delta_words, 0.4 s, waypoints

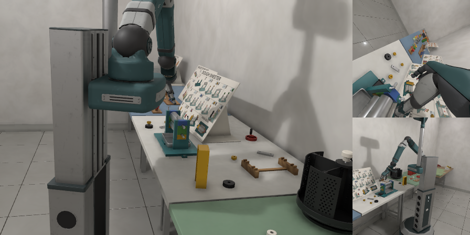R 1 341 1580, 33 94 8, -19 -2 98, 60, tips 15 -4 125, 15 97 126, 6 43 74. Base. Camera 1389, 2 26 96, 100 -6 0

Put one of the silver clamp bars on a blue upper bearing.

R right 10 up 10 away 57 tipaway 1 cw 22 tipleft 18 close 2t500500500i500500500m500500500 B500500500
